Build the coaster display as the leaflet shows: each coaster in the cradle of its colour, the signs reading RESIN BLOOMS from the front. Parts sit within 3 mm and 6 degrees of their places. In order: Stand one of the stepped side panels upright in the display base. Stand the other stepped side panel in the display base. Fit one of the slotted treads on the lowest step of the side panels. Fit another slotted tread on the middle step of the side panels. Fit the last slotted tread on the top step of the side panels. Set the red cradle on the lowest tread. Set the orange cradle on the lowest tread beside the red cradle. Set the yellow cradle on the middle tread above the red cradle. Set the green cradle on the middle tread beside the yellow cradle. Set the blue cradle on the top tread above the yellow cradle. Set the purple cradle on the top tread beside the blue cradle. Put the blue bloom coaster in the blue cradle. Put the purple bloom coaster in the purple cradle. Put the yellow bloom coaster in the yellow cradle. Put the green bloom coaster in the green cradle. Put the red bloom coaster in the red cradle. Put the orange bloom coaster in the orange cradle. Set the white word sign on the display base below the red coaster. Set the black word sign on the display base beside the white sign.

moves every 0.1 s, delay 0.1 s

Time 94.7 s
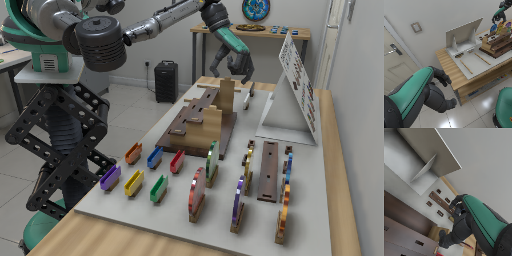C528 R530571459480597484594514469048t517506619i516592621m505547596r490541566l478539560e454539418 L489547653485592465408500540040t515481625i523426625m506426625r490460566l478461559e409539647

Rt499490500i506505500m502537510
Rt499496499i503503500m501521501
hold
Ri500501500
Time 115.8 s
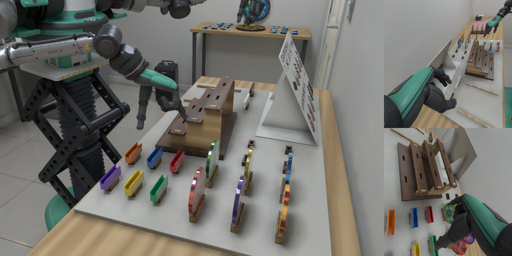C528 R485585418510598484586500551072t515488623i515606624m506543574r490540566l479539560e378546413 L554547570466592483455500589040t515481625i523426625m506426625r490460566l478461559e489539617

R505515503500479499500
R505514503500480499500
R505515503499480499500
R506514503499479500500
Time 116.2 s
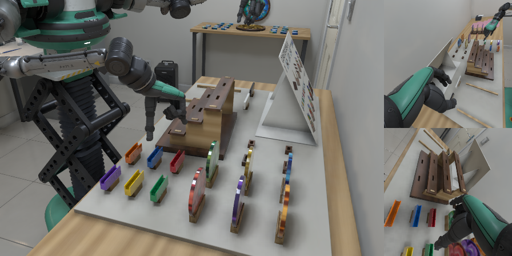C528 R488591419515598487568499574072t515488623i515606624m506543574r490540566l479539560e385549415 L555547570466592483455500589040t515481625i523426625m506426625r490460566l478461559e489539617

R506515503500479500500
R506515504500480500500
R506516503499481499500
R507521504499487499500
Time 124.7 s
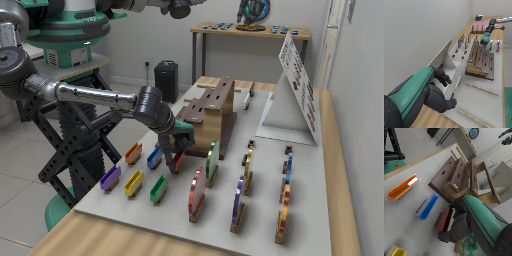C528 R493615422519598493533500595043t515507625i515586626m506544571r490540563l479539557e400557423 L555547570466592483455500589040t515481625i523426625m506426625r490460566l478461559e489539617

R500498500i501479498m500500497r500500497l500500498
R500494500m500500497r500500497l500500498
R500490500
R499485501m500500497r500501497l500501498
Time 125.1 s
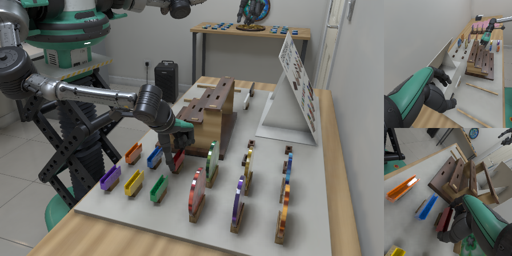C528 R493614422519598493533500595043t515507625i515586625m506544567r490540559l479540554e400557423 L555547570466592483455500589040t515481625i523426625m506426625r490460566l478461559e489539617

R497476505
R495468511m500500497l500501498
R489466525
R483470539500499500500m500501498r499501499l500501499
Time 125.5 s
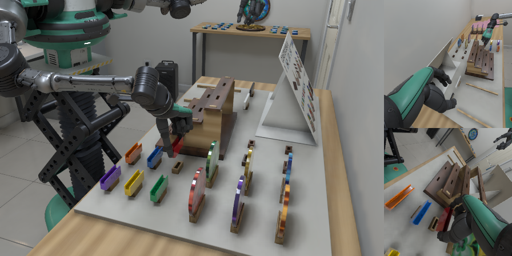C528 R492603425520598493533501594043t515507625i515586625m506544564r490541557l478541552e397554421 L555547570466592483455500589040t515481625i523426625m506426625r490460566l478461559e489539617

R478480549
R478488553501498500500e481498494
R482493555t501521498r500502499
R489495556
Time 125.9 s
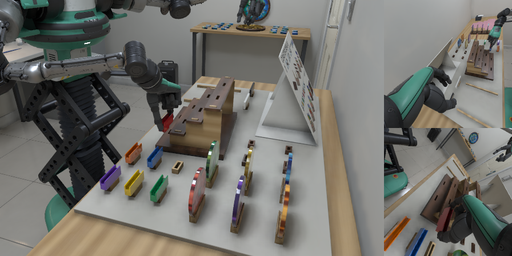C528 R484596445520598493531501595043t516507625i515586625m506545562r490542556l478542551e388553417 L554547570466592483455500589040t515481625i523426625m506426625r490460566l478461559e489539617

R500497557501498501500
R511497557
R522497554500498500500
R529498550
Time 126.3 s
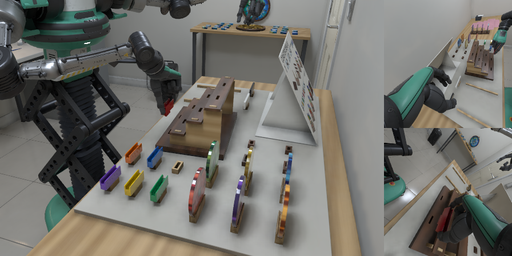C528 R484595465519598494529501596043t515507625i515586625m506545562r490543556l478542551e393556420 L554547570466592483455500589040t515481625i523426625m506426625r490460566l478461559e489539617

R534500546500499500500
R536501543501499499500e543501527
R532503536
R524506528500499499500
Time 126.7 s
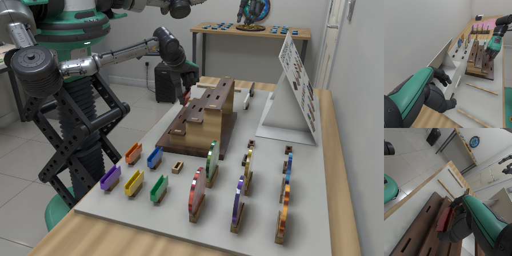C528 R500595487519598494527500596043t515507625i515586625m506545562r490543556l478542551e410558429 L555547570466592483455500589040t515481625i523426625m506426625r490460566l478461559e489539617

R513508515
R505507505
R501504499
R500502499
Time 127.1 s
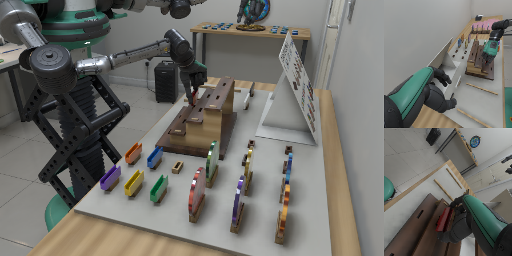C528 R505598492520598494527501596043t515507625i515586625m506545562r490543556l478542551e418558435 L555547571466592483455500589040t515481625i523426625m506426625r490460566l478461559e489539617

R499501500
hold
R500500500
hold
hold
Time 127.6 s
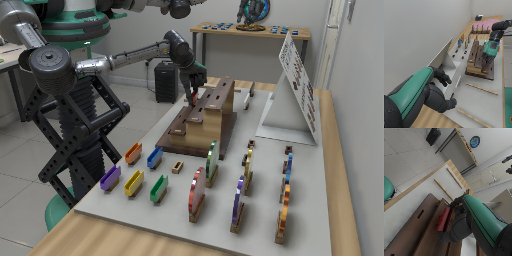C528 R505598492520598494527500596043t515507625i515586625m506545562r490543556l478542551e417559435 L555547571466592483455500589040t515481625i523426625m506426625r490460566l478461559e489539617

hold
R500500500t500520498
R500501500
R501502499
R501502500
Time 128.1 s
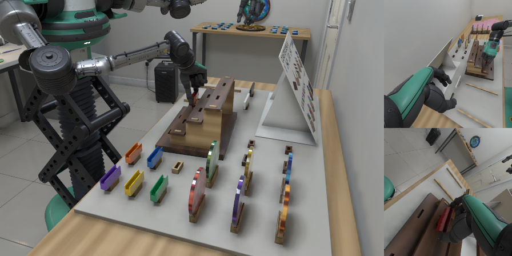C528 R505598492520598494527500596043t515507624i515586625m506545562r490543556l478542551e417559435 L555547570466592483455500589040t515481625i523426625m506426625r490460566l478461559e489539617

R500502500
R499502500
R499503500
R500503500
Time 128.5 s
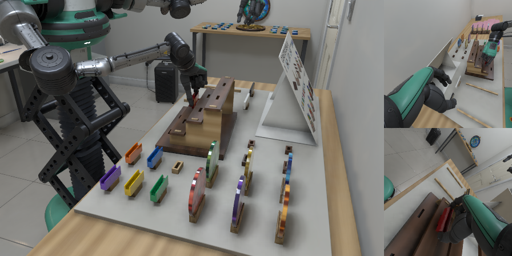C528 R505600492520598494527500596043t515507624i515586625m506545562r490543556l478542551e417559436 L555547570466592483455500589040t515481625i523426625m506426625r490460566l478461559e489539617

R500503500
R500503500
R500504500
R500505500
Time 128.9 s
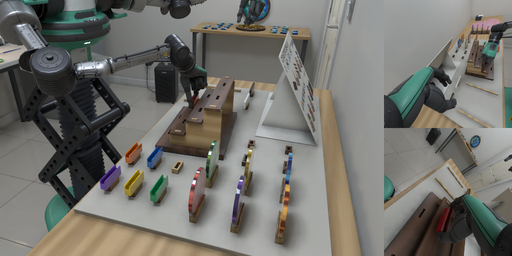C528 R505601492520598494527500596043t515507624i515586625m506545562r490543556l478542551e417560436 L555547570466592483455500589040t515481625i523426625m506426625r490460566l478461559e489539617

R500505500
R500505500
hold
R499502500
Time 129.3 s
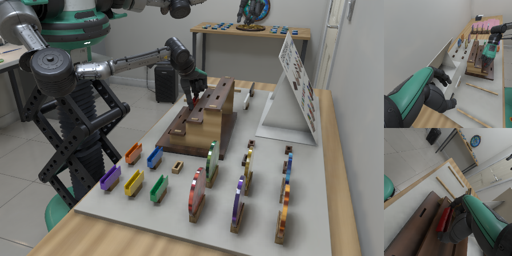C528 R505603492520598494527500596043t515507624i515586625m506545562r490543556l478542551e417561436 L555547570466592483455500589040t515481625i523426625m506426625r490460566l478461559e489539617

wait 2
R500500500t501516499i501485499
R500499500t500505500i500495500
Rt500499500i500501500
Rt500499500i500501500
R500499500t500498500i500502500
R499497500t500498500i500502500
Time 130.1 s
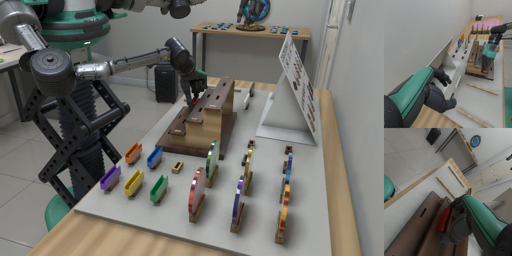C528 R505603492520598494527500596046t515505624i514588625m506545562r490543556l478542551e417561436 L555547570466592483455500589040t515481625i523426625m506426625r490460566l478461559e489539617

R498485497t500494500i500506500m500500502r500499501l500499501
R495473492t500490500i500510500m500499506r500499502l500500503
R487471480t501486499i501514499m500500507r500498506l500499503
R477479467500501500500t501489498i501511498m500500506r500499504l501498506
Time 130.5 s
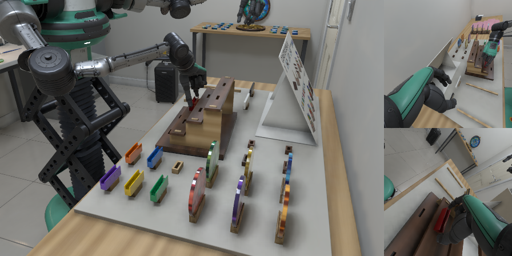C528 R504598491520598494527500596055t514499624i514594625m506544565r490542557l478541552e416559435 L555547570466592483455500589040t515481625i523426625m506426625r490460566l478461559e489539617

R471491458500502500500m500500506r500497504e465494472
R469501455r500499505l500500503e461495473
R469507454500501501500l500500502
R468510455500501501500m500500501r500501503
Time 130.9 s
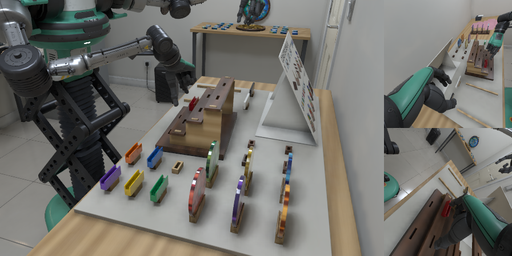C528 R494592476521598494529500596069t516488623i515602625m506544573r490539563l478539558e403556424 L555547570466592483455500589040t515481625i523426625m506426625r490460566l478461559e489539617

R469510455500502501500m500500501
R469511455r500500501l501500501
R469511455500501501500
R469512455500501500500
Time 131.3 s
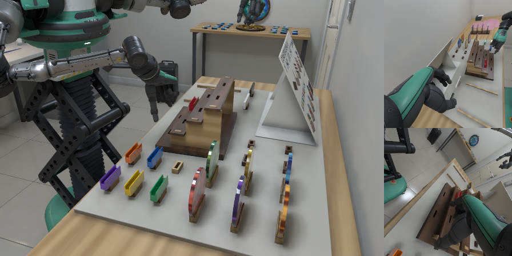C528 R480597457520598493530500595069t516488622i515601625m506544574r490540566l478539559e386555418 L555547570466592483455500589040t515481625i523426625m506426625r490460566l478461559e489539617

R470514456500502500500
R472515458
R477516465e477489497
R483516475
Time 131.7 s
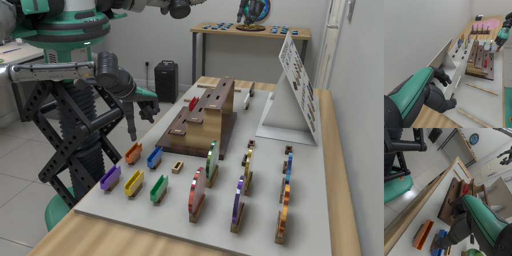C528 R467602439520598493532500595069t516488622i515601625m506544574r490540566l479539559e370551415 L555547570466592483455500589040t515481625i523426625m506426625r490460566l478461559e489539617

R491513486
R496510496
R499506500
hold
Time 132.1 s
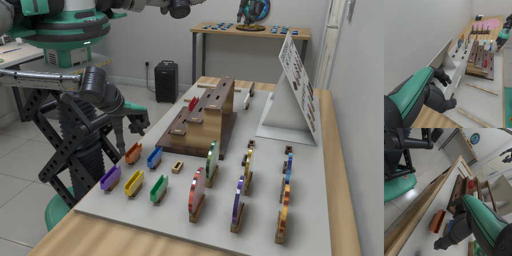C528 R463608432520598493532500595069t516488622i515601625m506544574r490540566l479539559e366549415 L555547570466592483455500589040t515481625i523426625m506426625r490460566l478461559e489539617

hold
R500500500
hold
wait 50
R500503499
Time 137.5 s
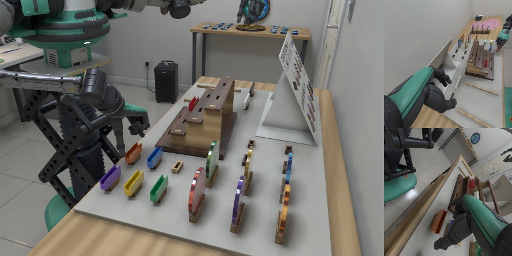C528 R463609433520598493532501595070t515488622i515602625m506544574r490540566l479539559e366549415 L555547570466592483455500589040t515481625i523426625m506426625r490460566l478461559e489539617

R499507499500501501500
R499512500
R500514500
R500512500
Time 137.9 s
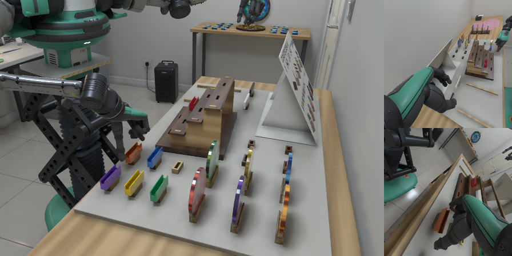C528 R462612432519598493533501594070t515488622i515602625m506544574r490540566l479539559e367550415 L555547570466592483455500589040t515481625i523426625m506426625r490460566l478461559e489539617

R500508500
hold
hold
hold
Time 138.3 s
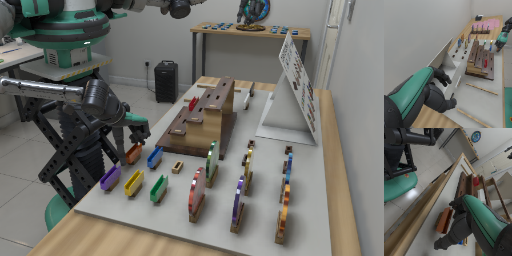C528 R462615432519598493533501594070t515488622i515602625m506544574r490540566l479539559e367552416 L555547570466592483455500589040t515481625i523426625m506426625r490460566l478461559e489539617

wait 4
Rt500512502i500495501
Rt500518502i500489501
Rt500518501i500490500
Rt500513500i500494499
Rt500511500i500493499
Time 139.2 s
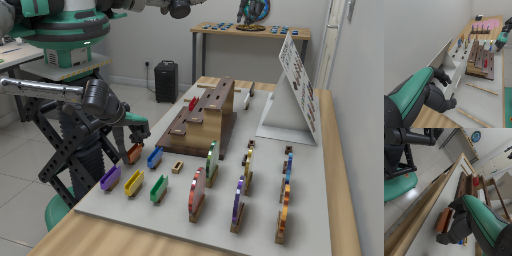C528 R462615432519598492533501594049t516504624i515591626m506544574r490540566l479539559e367552416 L555547570466592483455500589040t515481625i523426625m506426625r490460566l478461559e489539617

Rt499500500i500489500
Rt500505500i500498500
Rt500514499i500491500m500500498r500500498l500500498
Rt501524498i501485500m500500497r500500497
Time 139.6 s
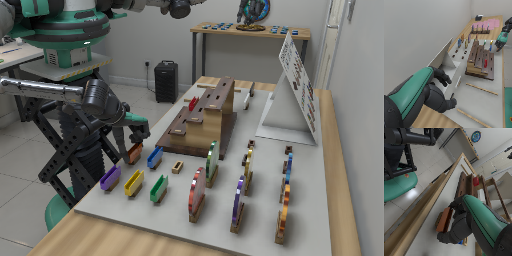C528 R462615432519598493533501594045t515505624i515587626m506544574r490540566l479539559e367552416 L555547570466592483455500589040t515481625i523426625m506426625r490460566l478461559e489539617

Rt501524498i501482500m500500497l501500497
R500498501t502524498i502480499m500500497r500500497
R500496501m500500497r500500497l501500498
R500492501m500500497l500500498
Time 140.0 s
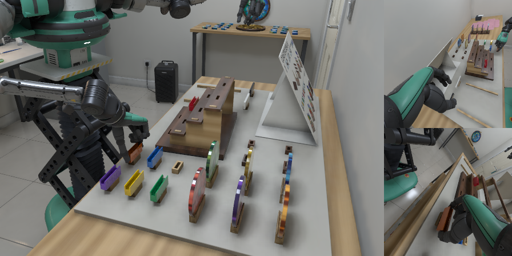C528 R462615432519598492533501594042t515509624i515588626m506544571r490540563l479539557e367552416 L554547570466592483455500589040t515481625i523426625m506426625r490460566l478461559e489539617

R500488501m500500497r500500497l500500498
R504484504
R512480512m500500497r500501497l500501498
R523477522500499500500
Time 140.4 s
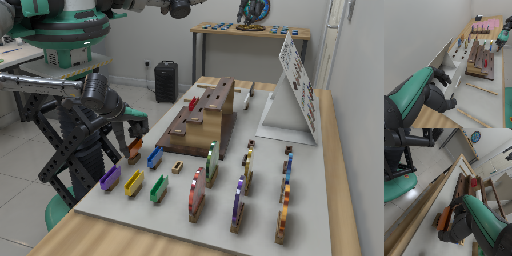C528 R463611433519598492533501594042t515509624i516588626m506544567r490540560l479540554e367550415 L555547570466592483455500589040t515481625i523426625m506426625r490460566l478461559e489539617

R532476530500498500500m500500497r500501498l500501498
R538477535500498500500e540507505
R540478538500498500500m500501498r499501499l500501498e544506507
R540480539500497499500e546505510
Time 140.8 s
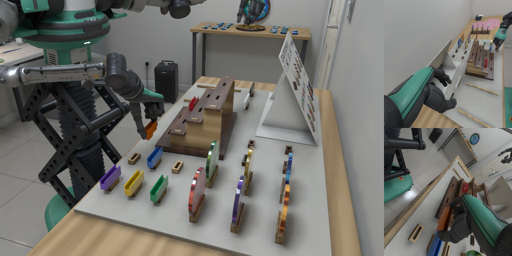C528 R475601444519598493531501595042t515509624i516588626m506544564r490541557l479541552e379553416 L555547570466592483455500589040t515481625i523426625m506426625r490460566l478461559e489539617

R540483539
R538489535500498499500t502522497i500479498r500501499
R531499530
R521506520500499500500
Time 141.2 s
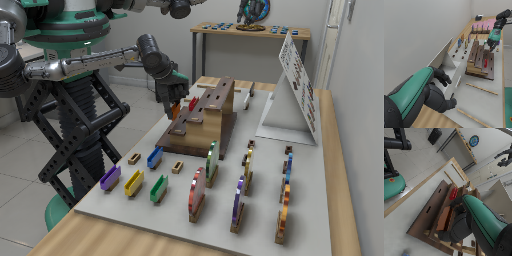C528 R490595457519598494528500596042t515509624i516588626m506545563r490541557l478542551e398555421 L555547570466592483455500589040t515481625i523426625m506426625r490460566l478461559e489539617

R510508509
R502507502
hold
R499502499
